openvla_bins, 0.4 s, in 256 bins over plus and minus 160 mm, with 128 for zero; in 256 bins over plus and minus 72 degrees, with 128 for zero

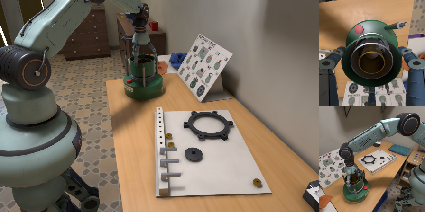R -97 -262 1255, 0 85 53, 36 -50 79, 131, tips 0 -74 148, 63 36 147, -64 37 147. Base. Camera 644, -1 -85 -53

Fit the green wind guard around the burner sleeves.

128 141 137 128 128 128 207 128 128 128 128 128 128 128 128 128 128 128 128
